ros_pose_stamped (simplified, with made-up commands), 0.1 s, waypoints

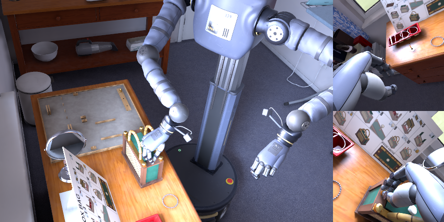R 579 48 151, 0 0 -100, 92 -39 0, 0, tips 15 41 123, 24 53 125, 5 52 126, -10 41 58, -21 41 52. L 460 420 272, 0 0 -100, -98 17 0, 21, tips 15 -29 125, 24 -65 125, 6 -65 125, -10 -40 66, -21 -39 59. Base. Camera 1312 550 1202, -63 -40 -67, -60 79 9
right_pose: {position: {x: 0.5795, y: 0.0482, z: 0.1507}, orientation: {x: 0.832, y: 0.554, z: -0.001, w: 0.000}}
right_gripper: {position: 0.0000}
right_thumb: {thumb_x: 0.0151, thumb_y: 0.0413, thumb_z: 0.1235}
right_index: {index_x: 0.0240, index_y: 0.0528, index_z: 0.1252}
right_middle: {middle_x: 0.0051, middle_y: 0.0523, middle_z: 0.1258}
right_ring: {ring_x: -0.0096, ring_y: 0.0407, ring_z: 0.0578}
right_little: {little_x: -0.0214, little_y: 0.0407, little_z: 0.0522}
left_pose: {position: {x: 0.4604, y: 0.4197, z: 0.2724}, orientation: {x: -0.642, y: 0.766, z: -0.002, w: 0.001}}
left_gripper: {position: 0.0209}
left_thumb: {thumb_x: 0.0152, thumb_y: -0.0291, thumb_z: 0.1248}
left_index: {index_x: 0.0237, index_y: -0.0651, index_z: 0.1251}
left_middle: {middle_x: 0.0061, middle_y: -0.0649, middle_z: 0.1253}
left_ring: {ring_x: -0.0096, ring_y: -0.0402, ring_z: 0.0657}
left_little: {little_x: -0.0212, little_y: -0.0393, little_z: 0.0593}
base: {forward: 0.0000, left: 0.0000, turn_left: 0.000}

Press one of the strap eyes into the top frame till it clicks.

right_pose: {position: {x: 0.5799, y: 0.0488, z: 0.1452}, orientation: {x: 0.833, y: 0.554, z: -0.002, w: 0.000}}
right_thumb: {thumb_x: 0.0171, thumb_y: 0.0576, thumb_z: 0.1169}
right_index: {index_x: 0.0210, index_y: 0.0448, index_z: 0.1212}
right_middle: {middle_x: 0.0049, middle_y: 0.0415, middle_z: 0.1202}
right_ring: {ring_x: -0.0106, ring_y: 0.0417, ring_z: 0.0568}
right_little: {little_x: -0.0211, little_y: 0.0408, little_z: 0.0521}
left_pose: {position: {x: 0.4607, y: 0.4200, z: 0.2723}, orientation: {x: -0.642, y: 0.766, z: -0.002, w: 0.001}}
left_gripper: {position: 0.0212}
left_thumb: {thumb_x: 0.0151, thumb_y: -0.0292, thumb_z: 0.1248}
left_index: {index_x: 0.0237, index_y: -0.0649, index_z: 0.1251}
left_middle: {middle_x: 0.0063, middle_y: -0.0647, middle_z: 0.1244}
left_ring: {ring_x: -0.0097, ring_y: -0.0402, ring_z: 0.0653}
left_little: {little_x: -0.0210, little_y: -0.0394, little_z: 0.0593}
